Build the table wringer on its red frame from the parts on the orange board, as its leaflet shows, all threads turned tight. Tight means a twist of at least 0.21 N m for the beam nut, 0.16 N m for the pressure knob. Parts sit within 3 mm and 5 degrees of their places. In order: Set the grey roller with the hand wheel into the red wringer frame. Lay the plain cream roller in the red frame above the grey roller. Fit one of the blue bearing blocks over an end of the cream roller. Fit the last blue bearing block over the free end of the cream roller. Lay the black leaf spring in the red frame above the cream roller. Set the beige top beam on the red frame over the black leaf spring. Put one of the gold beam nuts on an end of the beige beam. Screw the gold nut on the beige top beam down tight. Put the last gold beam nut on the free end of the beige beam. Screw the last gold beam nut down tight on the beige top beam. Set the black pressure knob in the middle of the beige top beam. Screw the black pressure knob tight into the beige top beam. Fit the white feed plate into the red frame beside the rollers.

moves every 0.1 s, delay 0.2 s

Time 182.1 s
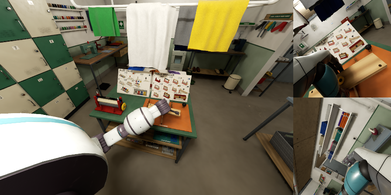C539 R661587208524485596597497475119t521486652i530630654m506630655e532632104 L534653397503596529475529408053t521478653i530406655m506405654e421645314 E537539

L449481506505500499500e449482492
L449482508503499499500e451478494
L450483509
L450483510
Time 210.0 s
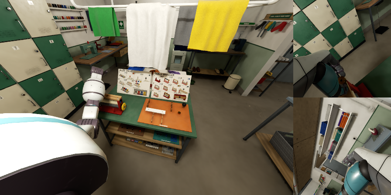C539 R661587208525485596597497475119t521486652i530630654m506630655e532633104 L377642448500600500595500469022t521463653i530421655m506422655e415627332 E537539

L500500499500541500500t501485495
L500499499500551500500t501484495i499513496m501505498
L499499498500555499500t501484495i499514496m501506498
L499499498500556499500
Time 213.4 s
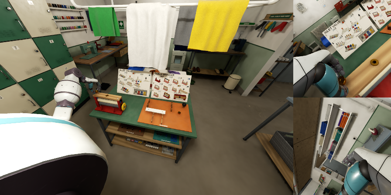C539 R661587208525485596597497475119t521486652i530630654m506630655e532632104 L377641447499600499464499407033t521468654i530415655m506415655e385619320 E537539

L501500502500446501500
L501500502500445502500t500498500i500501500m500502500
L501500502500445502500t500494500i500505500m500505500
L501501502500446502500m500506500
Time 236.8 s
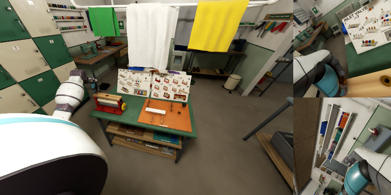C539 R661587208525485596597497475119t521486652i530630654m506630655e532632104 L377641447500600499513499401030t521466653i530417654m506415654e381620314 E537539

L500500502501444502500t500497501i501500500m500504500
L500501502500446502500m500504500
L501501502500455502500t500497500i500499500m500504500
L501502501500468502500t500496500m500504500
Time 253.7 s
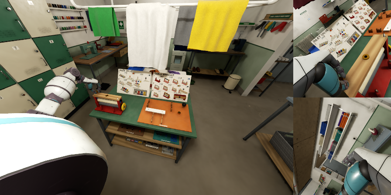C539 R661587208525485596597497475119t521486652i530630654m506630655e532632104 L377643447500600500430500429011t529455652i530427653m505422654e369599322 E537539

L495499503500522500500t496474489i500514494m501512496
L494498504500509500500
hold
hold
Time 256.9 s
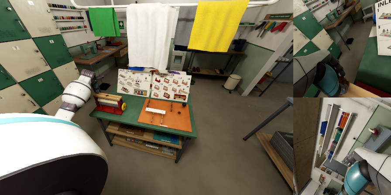C539 R661587209525485596597497475119t521486652i530630654m506630655e532632105 L377643448500600500556500417022t521462653i530418654m506422655e380619316 E537539

L499501500500504500500t502477492i499518495m500510496
L499500500500515500500t502481494i499513496m500508497
L499500500500525500500t502478493i500516496m501509497
L499500500500529500500t501476492i500516495
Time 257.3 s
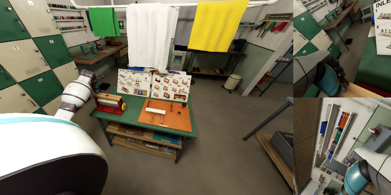C539 R661587209525485596597497475119t521486652i530630654m506630655e532632104 L377643448500600500552500415018t522460653i530421654m505423654e380619315 E537539

L499500500500525500500t500475491i499518494m501508497
L500500500501514500500t497478491i499517494m501506497
L500500500501505499500t495480493i499516495m501505498
L500500500500501499500t494482493i500515495
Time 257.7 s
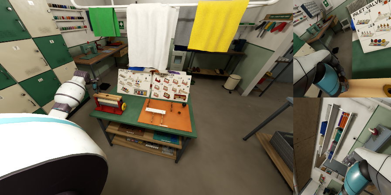C539 R661587209524485596597497475119t521486652i530630654m506630655e532632104 L377643448499600499519500402016t527459653i530421655m506425654e375616312 E537539

Lt493482494i499514496
L500500500500507500500t493483494
L500500500500524500500i499513496
L499500499500538500500
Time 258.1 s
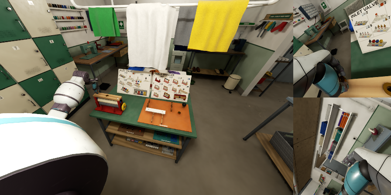C539 R661587209525485596597497475119t521486652i530630654m506630655e532632104 L377643448499600500517500402016t526459653i530421654m506424654e375616312 E537539

L498499499500532500500t492484494i500511496
L497499500500515499500
Lt490483494i499509497m501509496
hold
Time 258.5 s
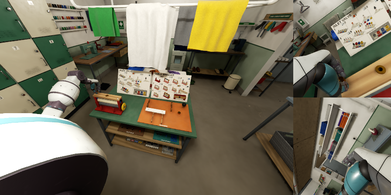C539 R661587209524485596597497475119t521486652i530630654m506630655e532632104 L378643447499600500477500403015t527458652i530424653m506422655e371611312 E537539

L497499500500501500500t490482493i499509497m501510495
L497499500500513500500
L497499500500531500500t489482493m501511496
L496499500500538500500t488481493i500510497m501512496
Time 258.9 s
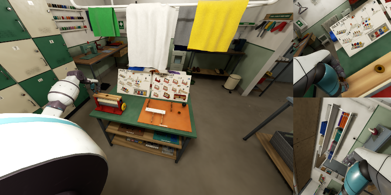C539 R661587209525485596597497475119t521486652i530630654m506630655e532632104 L378643447499600500475500403015t527458652i530424653m506422654e371611313 E537539

L495499501500525500500t488481493
Lm501512495
L497499502500502500500
Lt488482493i499508497
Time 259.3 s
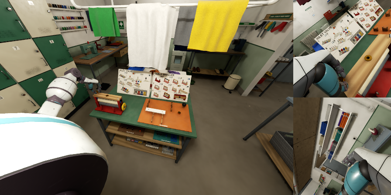C539 R661587209525485596597497475119t521486652i530630654m506630655e532632104 L377643447499600500439500421014t526458652i531426653m506421655e371604319 E537539

Lt488484494i499507498m501511496
L497499502500504500500t488485494i499506498
L497500502499517500500m501511495e501482516
L498500502499529500500t488485494e501465528
L497500503500534500500t488486494i500505498e503456533
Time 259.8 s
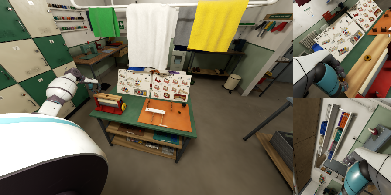C539 R661587209525485596597497475119t521486652i530630654m506630655e532632105 L377643447499600500438500422014t526458652i531425653m506421655e371603320 E537539

L495499504500524500500t498485495i499506498m500508497
L495499504500510500500
L497499503t500480493i499509497m500509497
Lt498480493i499510496
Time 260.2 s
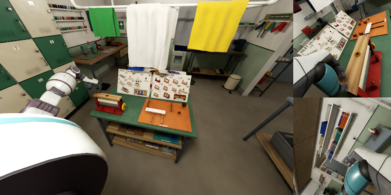C539 R661587209525485596597497475119t521486652i530630654m506630655e532633105 L377643447499600500413499452015t524459652i531427653m506422654e372590330 E537539

Lt498484495i499508497m501507497
Lt499494499i500503499m501503499
Lt500501500i500499500m500500499
Lt500501500m500499500
Lt499501500i499499500
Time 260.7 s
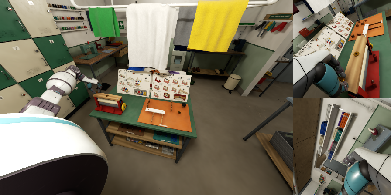C539 R661587209525485596597497475119t521486652i530630654m506630655e532632105 L377643447499600499412499453015t526458652i530426653m505421655e372590331 E537539

Lt499501500m500499500
Lt498502500i500499500m500497500
Lt497505500i500496500m500495500
Lt495507500i500494500m500496500
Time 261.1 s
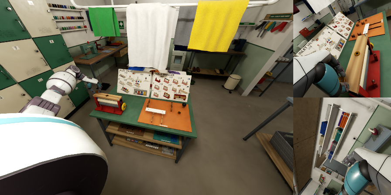C539 R661587208525485596597497475119t521486652i530630654m506630655e532632104 L377643447499600500412499453020t527461653i530422654m505420655e372589331 E537539

Lt495507500i499493501
Lt497503500i499496501
Li500500501
hold
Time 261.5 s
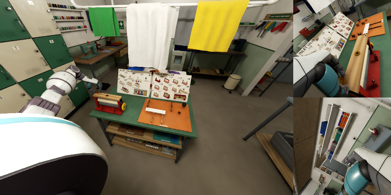C539 R661587208525485596597497475119t521486652i530630654m506630655e532632104 L376643447499600500412499453031t523467653i530416654m505416655e373589331 E537539

hold
L500498500500491500500
L501497500500481500500
L501498500500470500500e487525470
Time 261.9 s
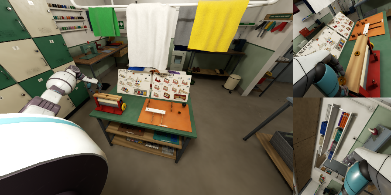C539 R661587208525485596597497475119t521486652i530630654m506630655e532632104 L376643447499600500412499452032t522468653i530416655m505416655e372589331 E537539

L500499500501462500500
L500501500501458500500
L500499500501459500500i500502500m501502500e492521471
L501501500501466500500t499496500i500504500m501504500
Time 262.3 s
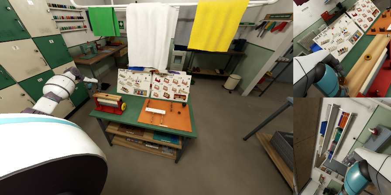C539 R660586208524485596597497475119t521486652i530630654m506630655e532632104 L377642447499600499449498414032t522468653i530416655m505415655e366599316 E537539

L501503500501474500500t500494499i500505499m500502499
L501502501501485501500t501485496i499510497m500504498
Lt502475492i499517494m500507497
Lt503474491i499518494m500508497
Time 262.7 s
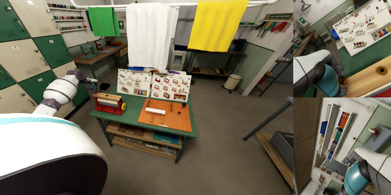C539 R661587208525485596597497475119t521486652i530630654m506630655e532632104 L377642447500600499484499401025t522464653i530419655m506418654e365604311 E537539

Lt502481494i500514496m500504499
Lt502477492i500517494m500505498
Lt503474491i499520493m501506498
Lt503473490i499521493m501507498
Lt503471489i499522492m501508498
L499500500500501500500
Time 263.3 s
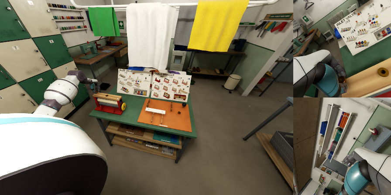C539 R661587208525485596597497475119t521486652i530630654m506630655e532632104 L377642447499600500486500401018t522460652i530421654m506423652e365605310 E537539

L499500500500508500500
L499500500500515500500
L499500501500513500500
hold
L500500500
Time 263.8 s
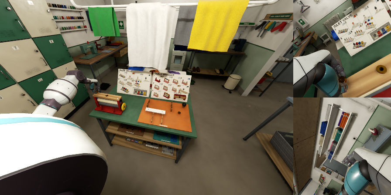C539 R661587208525485596597497475119t521486652i530630654m506630655e532632104 L377642447499600500474500403017t524460652i531422654m506424653e365603312 E537539

L500500500500501500500
hold
Lt499472489
L500500500500501500500
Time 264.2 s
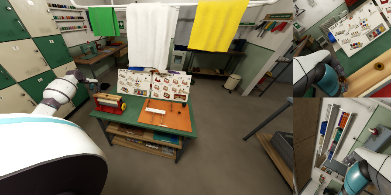C539 R661587208525485596597497475119t521486652i530630654m506630655e532632104 L377642447499600500471500404016t525459652i531422654m506424653e365603312 E537539

L499500501499508500500
L499501501499515500500
L499500501500513500500
hold
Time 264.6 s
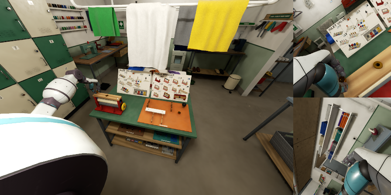C539 R661587208525485596597497475119t521486652i530630654m506630655e532632104 L377642447499600499461499408016t525459652i531423654m506424653e365601314 E537539

L500500500500502500500t496472489
hold
L499500501500502500500
L499500501500509500500
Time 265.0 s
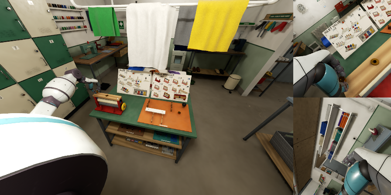C539 R661587208525485596597497475119t521486652i530630654m506630655e532632104 L377642447499600500457499410016t526459652i531423654m506423653e365601314 E537539

L499500500500516500500
L499500501500513500500t495472489i499520493m501509496
hold
hold
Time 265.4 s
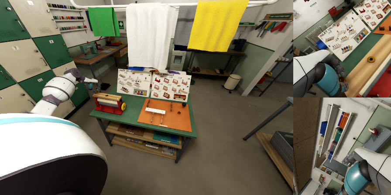C539 R660587208525485596597497475119t521486652i530630654m506630655e532632104 L377642447499600500445500417016t526459652i531424654m506423653e366600316 E537539

L497501502499509500500
L496501503499515500500t494473489i498515494
L496501503500512500500
hold
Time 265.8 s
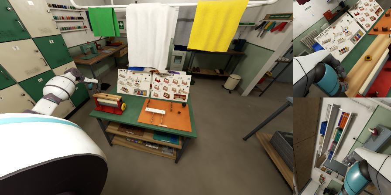C539 R660587208525485596597497475119t521486652i530630654m506630655e531632105 L377642447499600499437499422014t527458652i532427653m506422653e366599318 E537539

Lt492473489m501511495
hold
Lt496480493i498512496m501508497
Lt497493498i499504499m500503499
Lt500501500i500499500m500499500
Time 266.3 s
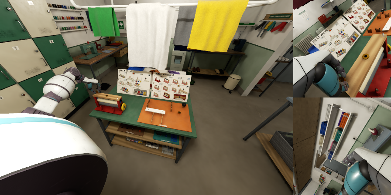C539 R660587208525485596597497475119t521486652i530630654m506630655e531632104 L377642447499600500432499427015t528458652i532425654m506422653e367597321 E537539

hold
Lm500499500
Lt499500500i500501500m500499500
Lt499502499i500499499m500497500
L499500501t497507500i499496499m500494500
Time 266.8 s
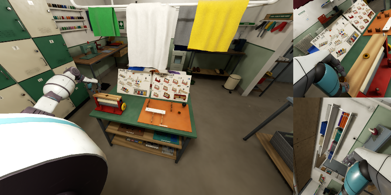C539 R661587208525485596597497475119t521486652i530630654m506630655e532632104 L376642447499600500432499427020t528461652i532422654m506421653e368596321 E537539

Lt494508501i499494500m500495501
Li498494501
L500498500t496504501i498495501m500498501
L501485500t498503500i498496500m500497500
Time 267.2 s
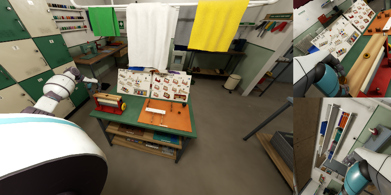C539 R661587208525485596597497475119t521486652i530630654m506630655e532632104 L376642448499600500432499427033t523468653i531416654m505415654e368596321 E537539

L504471499501500499500i499498500
L516464496505500499500
L530467492509500498500t500501500
L543477490512500498500
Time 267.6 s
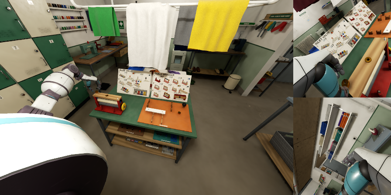C539 R661587208525485596597497475119t521486652i530630654m506630655e532632104 L377635447500600501432501427038t521471653i530412654m505413654e367595321 E537539

L551489489512500498500
L555498488511500497500e506532477
L556502488511501497500e508531478
L556505489511501497500
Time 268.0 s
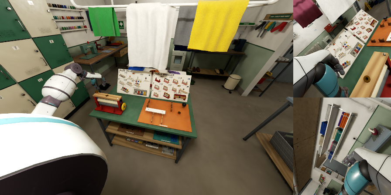C539 R661587208525485596597497475119t521486652i530630654m506630655e532632104 L396626444502598517432514428039t521471653i530412654m505412654e366604312 E537539

L556508489510501497500
L555509489510500498500
L555510489509500498500
L555510489507501498500
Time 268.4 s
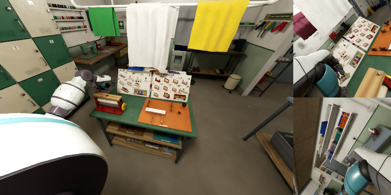C539 R661587208525485596597497475119t521486652i530630654m506630655e532632104 L419628440505595532432527431039t522471653i530412654m505412654e370616304 E537539

L555510489505501498500
L555511490
L554512491e523518503
L554511491
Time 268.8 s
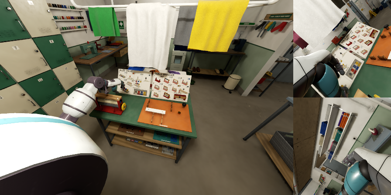C539 R661587208525485596597497475119t521486652i530630654m506630655e532632104 L442632436507591540433534434039t522471653i530412654m505412654e377626301 E537539

L555513490
L554514490
L554512491
L554513491e534519506
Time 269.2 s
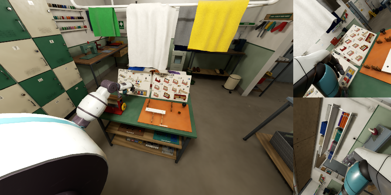C539 R661587209525485596597497475119t521486652i530630654m506630655e532633104 L465637432507591540433534434039t522471653i530412654m505412654e387633303 E537539

L554513490e537520504
L554514490
L554513491
L554515490
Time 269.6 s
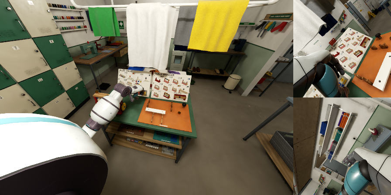C539 R661587208525485596597497475119t521486652i530630654m506630655e532633104 L490643427507591540433534434039t522471653i530412654m505412654e404643305 E537539

L554515490
L554515490500500500500
L554515491499500501500
L554515491497500501500e546510503
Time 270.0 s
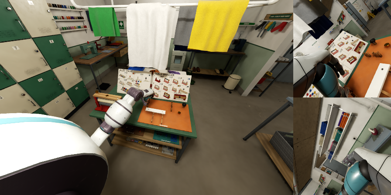C539 R661587208525485596597497475119t521486652i530630654m506630655e532633104 L510649424507591540433534434039t522471653i530412654m505412654e416647306 E537539

L554514492494500501500e547507506
L554514492492500501500e547503510
L553514492491501502500e547499512
L553515492490501502500
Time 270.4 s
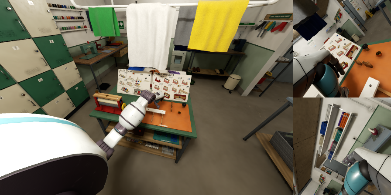C539 R661587208525485596597497475119t521486652i530630654m506630655e532633104 L535655419506594533433528432039t522471653i530412654m505412654e440651309 E537539

L554515492489500502500
L554516492489500502500
L554515492489500502500
L553515493488500502500
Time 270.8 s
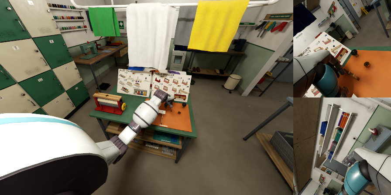C539 R661587208525485596597497475119t521486652i530630654m506630655e532633104 L555661416503598520432516429039t522471653i530412654m505412654e455650312 E537539

L551514493488500502500e536480521
L542512494490500501500e522479524
L530509497493500501500e510481523
L516505498e504488514
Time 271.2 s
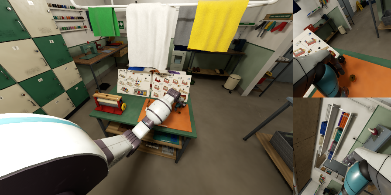C539 R661587208525485596597497475119t521486652i530630654m506630655e532633105 L576668412499600503431502428039t522471653i530412654m505412654e474644319 E537539

L505501500e499496505
L500500500e498500500
hold
L500501500
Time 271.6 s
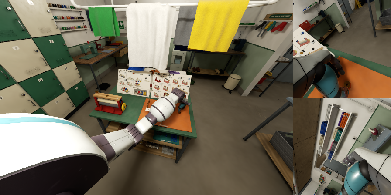C539 R661587208525485596597497475119t521486652i530630654m506630655e532632104 L582670411498600499431498428039t522471653i530412654m505412654e478638325 E537539

L500508501
L499517502501500499500
L499523502
L500523502t500499500i500501500m500501500
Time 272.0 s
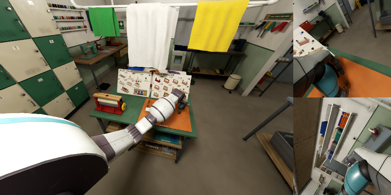C539 R661587208525485596597497475119t521486652i530630654m506630655e532632104 L583672412499600499431498428039t522471653i530412654m505412654e477639325 E537539

L501520501t500495500i500505500m500505500
L500517500t500492500i500508500m500508500
L500510500t500489500i500510500m500511500
Lt500497500i500502500m500501500
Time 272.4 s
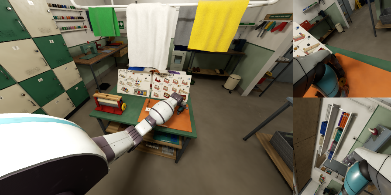C539 R661587208525485596597497475119t521486652i530630654m506630655e532632104 L582682412499600499431499428031t522468653i530416655m505416654e477641323 E537539

Lt501487497i500508498m500504499
Lt502476492i500515495m501506497
L500501500t503469488i500521492m501511496
hold
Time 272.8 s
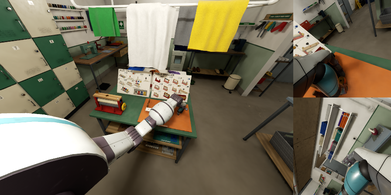C539 R661587208525485596597497475119t521486652i530630654m506630655e532632104 L582683412500600500431499428019t522460652i530422654m505421654e477641323 E537539

Lt503472489i499520493m501513495
Li498516494
L500498500t502473490i498515495
L499485500501499499500t502474490
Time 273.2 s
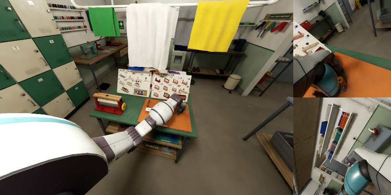C539 R661587208525485596597497475119t521486652i530630654m506630655e532632104 L582683412500600500431500428015t522458652i531426653m505420654e477641323 E537539

L496470500503498499500t502476491i499513496m501513495
L485459500508495497500t501486494i500506498m500509497
L474458499512493496500t501491498i500505499m500500502
L461463500514491495500t499513505i501492504m499492505
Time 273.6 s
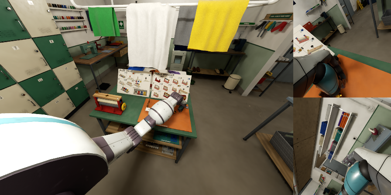C539 R661587208524485596597497475119t521486652i530630654m506630655e532632104 L581674412501600503433503426000t523447649i529433651m506432650e475641322 E537539

L455467501514491495500
L467481501510494497500
L486493501
L499500501
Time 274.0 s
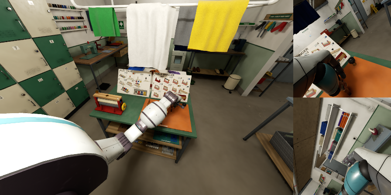C539 R661587208524485596597497475119t521486652i530630654m506630655e532632104 L566659413507597523443522421011t522457653i530426655m505426654e462647317 E537539

hold
hold
hold
L492505499497502501500t500501500i500499500m500499500
